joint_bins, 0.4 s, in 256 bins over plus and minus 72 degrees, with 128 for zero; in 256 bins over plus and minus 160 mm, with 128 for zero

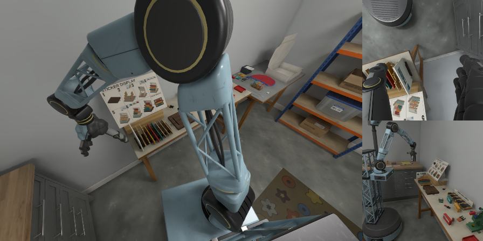R joints -30 19 24 107 -9 56 -32, 441 463 1153, 0 0 -100, 0 100 0, 152, tips 0 -92 176, 30 90 178, 0 90 178, -30 90 178. Torso joints 550. Base. Camera 17 190 1700, 65 -18 -74, -27 -96 0

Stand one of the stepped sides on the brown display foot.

129 128 125 127 129 129 134 248 128 134 128 128 122 128 128 122 128 128 122 128 128 128 128 128
